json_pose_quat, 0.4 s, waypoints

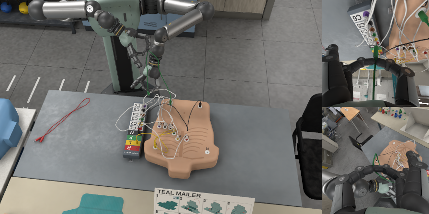R 574 151 515, 42 73 -54, 68 -65 -35, 0, tips 0 -12 130, 23 78 145, 0 2 132, -23 78 145. L 562 139 211, 46 -30 -84, 55 84 0, 1, tips 0 10 129, 23 -89 140, 0 -9 131, -23 -88 140. Base. Camera 1675 83 1571, -59 7 -81, 14 99 -2
{"right": {"position": [0.574, 0.151, 0.515], "rotation": [0.323, -0.835, -0.267, -0.356], "gripper": 0.000, "thumb": [0.000, -0.012, 0.130], "index": [0.023, 0.078, 0.145], "middle": [0.000, 0.002, 0.132], "ring": [-0.023, 0.078, 0.145]}, "left": {"position": [0.562, 0.139, 0.211], "rotation": [0.273, 0.274, 0.919, -0.082], "gripper": 0.001, "thumb": [0.000, 0.010, 0.129], "index": [0.023, -0.089, 0.140], "middle": [0.000, -0.009, 0.131], "ring": [-0.023, -0.088, 0.140]}, "base": [0.000, 0.000, 0.000]}

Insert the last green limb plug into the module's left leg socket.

{"right": {"position": [0.622, 0.126, 0.501], "rotation": [0.331, -0.830, -0.298, -0.336], "thumb": [0.000, -0.005, 0.126], "index": [0.023, 0.078, 0.146], "middle": [0.000, -0.009, 0.124]}, "left": {"position": [0.622, 0.112, 0.207], "rotation": [0.279, 0.212, 0.935, -0.065], "gripper": 0.000, "thumb": [0.000, -0.003, 0.121], "index": [0.023, -0.083, 0.143], "middle": [0.000, 0.011, 0.117], "ring": [-0.023, -0.078, 0.145]}}
